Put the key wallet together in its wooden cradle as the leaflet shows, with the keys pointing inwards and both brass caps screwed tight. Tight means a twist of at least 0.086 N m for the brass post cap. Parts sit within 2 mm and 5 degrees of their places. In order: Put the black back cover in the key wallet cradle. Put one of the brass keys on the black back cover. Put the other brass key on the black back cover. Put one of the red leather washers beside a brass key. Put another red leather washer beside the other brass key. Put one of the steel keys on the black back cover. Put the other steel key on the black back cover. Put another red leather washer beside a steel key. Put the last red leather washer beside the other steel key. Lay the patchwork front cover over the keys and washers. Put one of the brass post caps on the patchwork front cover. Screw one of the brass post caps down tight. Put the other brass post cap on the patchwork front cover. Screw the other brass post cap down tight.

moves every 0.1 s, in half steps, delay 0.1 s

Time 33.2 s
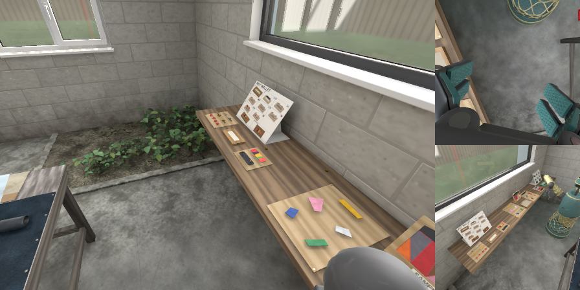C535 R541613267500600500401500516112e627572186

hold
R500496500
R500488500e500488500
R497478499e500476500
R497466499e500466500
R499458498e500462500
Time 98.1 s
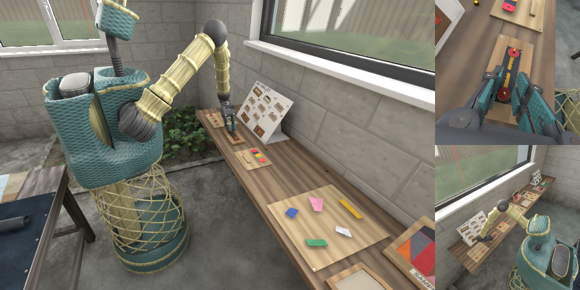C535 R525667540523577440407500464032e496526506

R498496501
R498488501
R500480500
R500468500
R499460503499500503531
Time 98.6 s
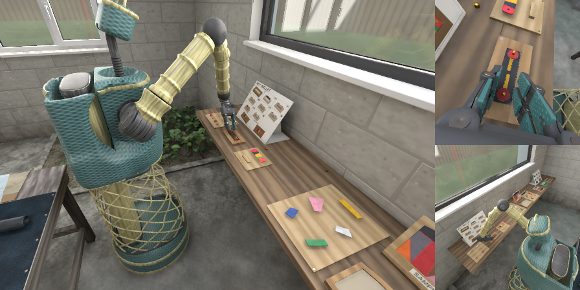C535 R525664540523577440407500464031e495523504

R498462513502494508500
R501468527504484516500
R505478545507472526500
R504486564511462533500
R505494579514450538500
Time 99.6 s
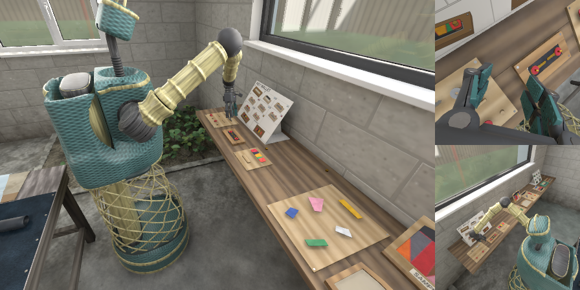C535 R526656574510595472463477410062e517538489

R500512607528432526500
R499516606530432520500
R497520598528440514500
R496522583525450511500
R495522560520462507500
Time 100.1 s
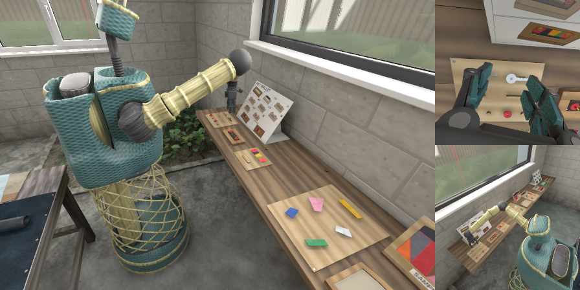C535 R526660601499600499524499403062e527558492

R497522540514474504500
R496516521507488501500
R497510506
R498504501502500499500
hold
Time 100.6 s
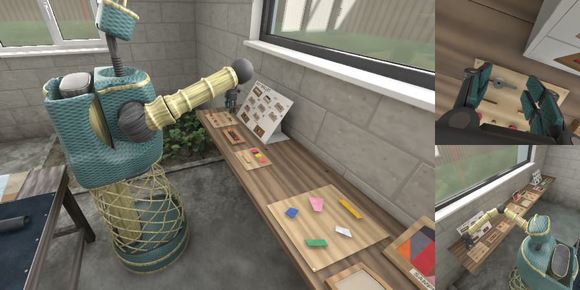C535 R526664608496600506539507408062e528563493

hold
R500506500501500502500
R500512500500500504500
R499522498498500505500
R500528500500500504500
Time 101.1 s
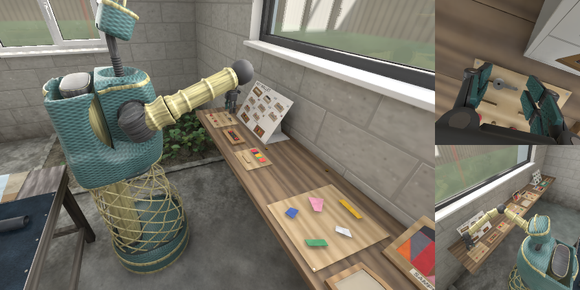C535 R526666608494600507539509408062e529565493

R498530501
R499526498
R499518498
R498512501
hold
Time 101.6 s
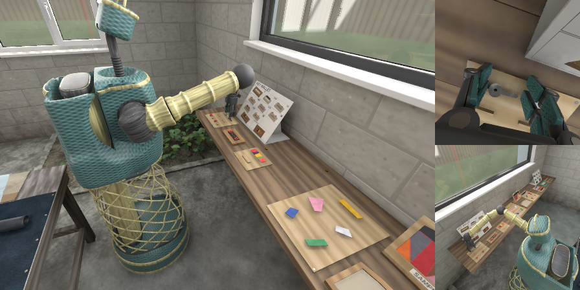C535 R526673608492599507539509408062e530569494

hold
R500500500500500500488
hold
hold
hold
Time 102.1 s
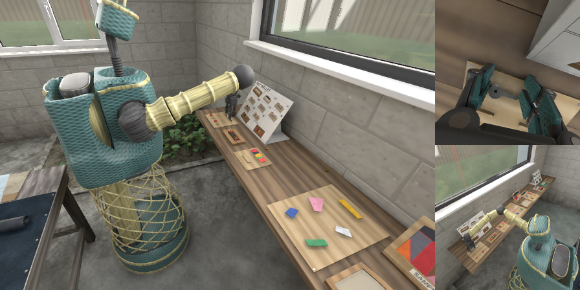C535 R526673608492599507539510408054e530569494

hold
hold
R500492500
R500480500
R500468500500500500500
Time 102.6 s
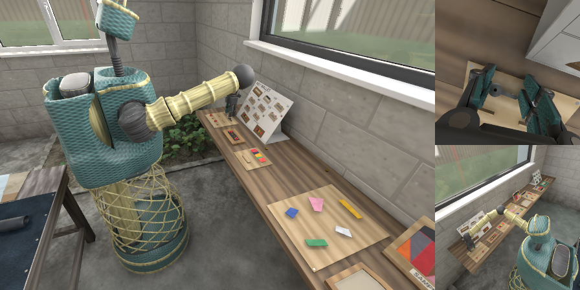C535 R526671608492599507539510408050e530568493

R499458498
R501454486501500497500
R501472486
R501490493501500497500
hold
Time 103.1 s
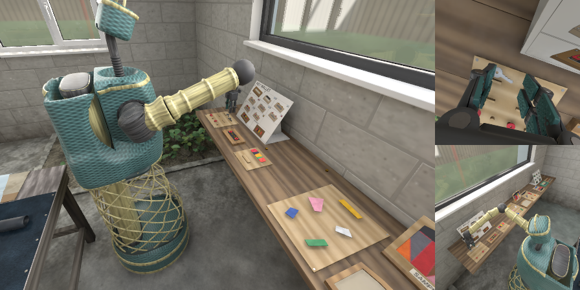C535 R526663606494599508539510409050e530563490

hold
R500496500500500500514
R500492500501500497500
R498488501500504488500
R497482502501508477500
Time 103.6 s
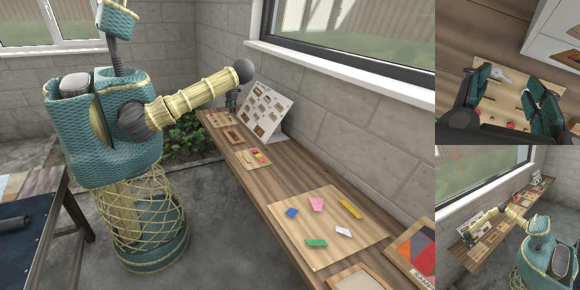C535 R526662606498600508538508408064e528560490

R496478505503514460500
R494480506506520444500
R492486507509522433500
R492492507510524428500e387424593
R490502508511522430500e399464595
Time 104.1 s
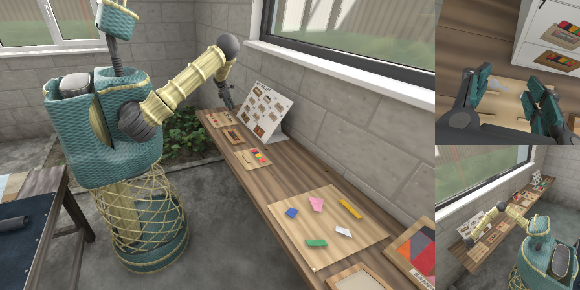C535 R525657608549586509522498403064e505536506

R492512507513518438500e416494592
R493518504512512452500e454522569
R493516504508508466500e491538542
R498516501505504481500e513538520
R500512500e521528504
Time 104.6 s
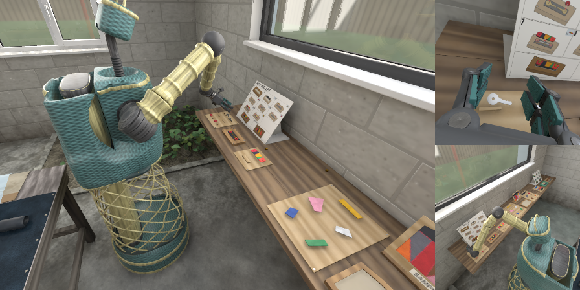C535 R524661609579560509511500401064e496541521

Re515516498
hold
hold
hold
R500506500
R500514500
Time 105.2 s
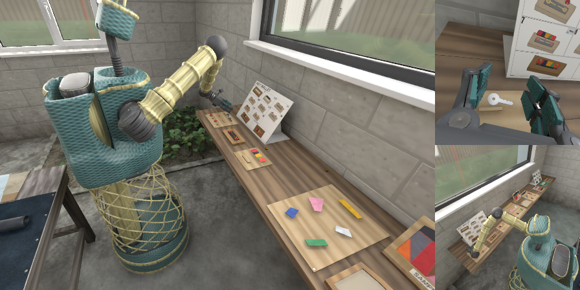C535 R523662609580560509511500401064e498543521

R500524500e522530499
R500530500e538546495
R501532497e528542501
R499528498e512526505
R498520501
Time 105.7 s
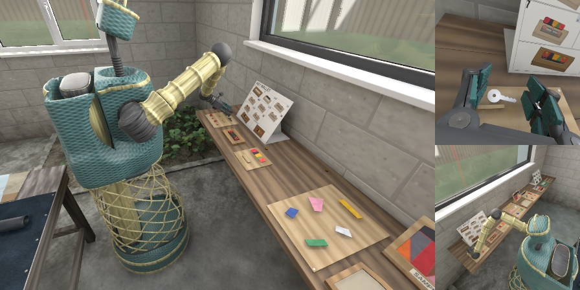C535 R523670609580560509511500401064e504552522

R500512500
hold
hold
R500504500500500500489
hold
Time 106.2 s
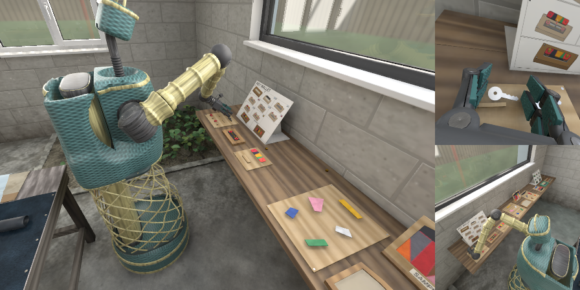C535 R523671609580559509511500401064e504553522

hold
hold
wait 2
R500494500
R500480500500500500500
R500464500
